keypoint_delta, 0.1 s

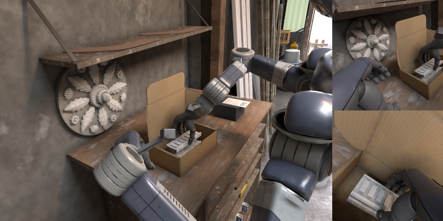R 39 486 775, -5 100 -7, -75 0 67, 44, tips 15 18 124, 21 77 125, 4 77 125, -12 77 122, -27 74 109. L -77 380 531, 26 82 52, 44 38 -82, 56, tips 15 -11 125, 21 -82 125, 4 -82 125, -13 -83 122, -27 -85 109. Base. Camera 559, -2 42 91, 100 6 0

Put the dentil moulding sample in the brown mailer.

R500521500488499510511499490t503536489i499480495m500489497r500494499l500500500 L500500500500500500500500500t500500500i500500500m500500500r500500500
